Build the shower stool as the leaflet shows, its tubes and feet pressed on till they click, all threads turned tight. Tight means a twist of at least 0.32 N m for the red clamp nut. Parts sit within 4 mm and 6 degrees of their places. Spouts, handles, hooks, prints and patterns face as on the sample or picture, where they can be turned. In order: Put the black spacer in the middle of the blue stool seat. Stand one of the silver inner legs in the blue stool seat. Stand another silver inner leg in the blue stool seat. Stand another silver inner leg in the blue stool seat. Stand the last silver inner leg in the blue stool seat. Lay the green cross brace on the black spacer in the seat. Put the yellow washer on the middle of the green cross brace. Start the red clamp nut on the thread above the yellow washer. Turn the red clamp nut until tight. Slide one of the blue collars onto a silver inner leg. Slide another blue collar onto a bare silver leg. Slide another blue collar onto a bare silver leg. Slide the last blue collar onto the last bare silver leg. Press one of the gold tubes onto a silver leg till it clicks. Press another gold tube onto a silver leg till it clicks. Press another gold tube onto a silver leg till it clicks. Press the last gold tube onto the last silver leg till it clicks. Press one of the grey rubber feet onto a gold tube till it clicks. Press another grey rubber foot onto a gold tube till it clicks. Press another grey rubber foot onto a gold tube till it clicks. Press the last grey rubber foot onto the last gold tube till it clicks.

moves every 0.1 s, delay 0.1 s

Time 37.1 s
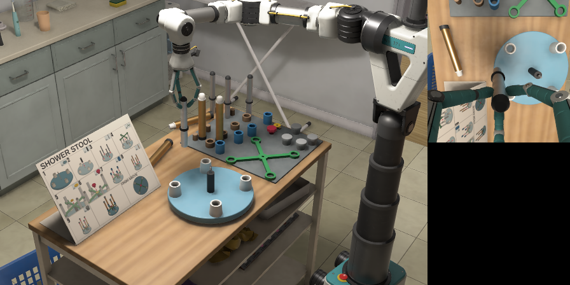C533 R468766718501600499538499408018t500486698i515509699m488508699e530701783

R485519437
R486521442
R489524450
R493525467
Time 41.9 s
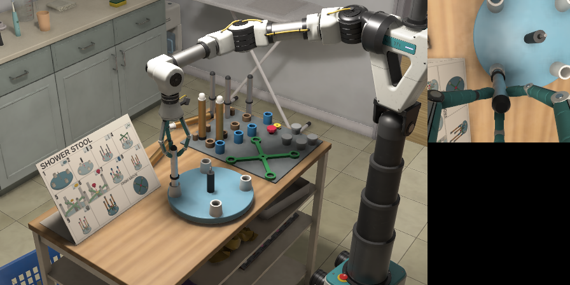C533 R461796694501600496537496407017t500487697i514510698m488508698e524714760

R503498499t500516494i478487491m521487491
Rt500499500i500500501m500500501
R503497498t500499500i501500500m499500500
R502489499t500499500i501501500m499501500
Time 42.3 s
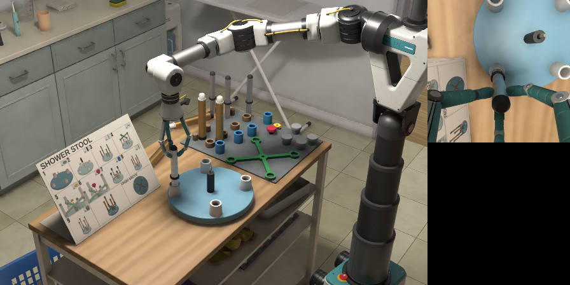C533 R461795694501600496537496407021t500485697i516511699m487509699e524714760

R502479499t500499499i501501499m499501499
R502462500t500497499i502501499m498501499
R504451504t500488501i509504500m490505500
R509450518t500485502i511505501m487507501
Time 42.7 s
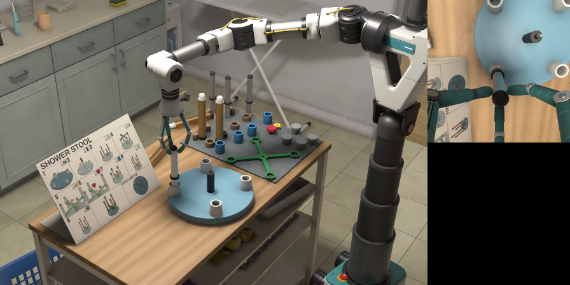C533 R461788693501600496537496407027t500482697i518512698m484510698e523711761

R514459534t500489502
R519475550
R522489558t500498501
R524498562501500500500m499500500
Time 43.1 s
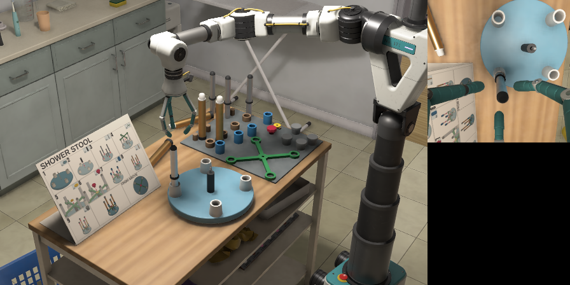C533 R466775708500600496537496407052t500468699i528517699m472517699e527706777

R524501563
R524501563
R524501563
R525502563
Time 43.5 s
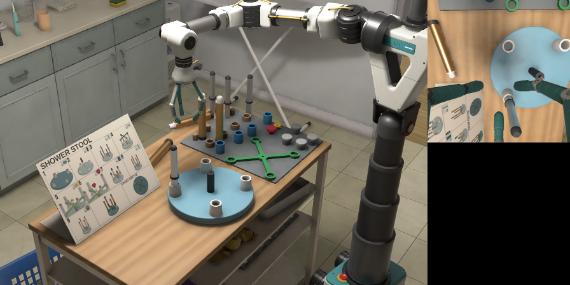C533 R473776727500600497537497407053t500467700i528517699m472517699e537702796

R524502563
R524502562
R524501562501500500500
R524502563
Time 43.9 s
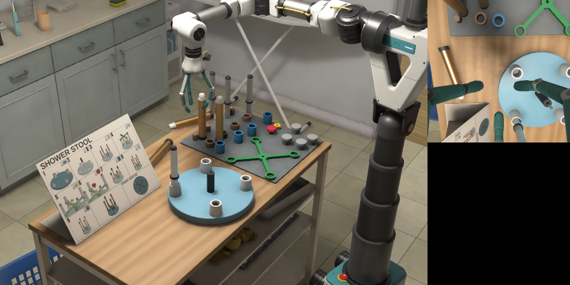C533 R480777749500600497537497407053t500467700i528517699m472517699e550695811

R524501563e538479531
R524501563e540481529
R524501562
R524502563
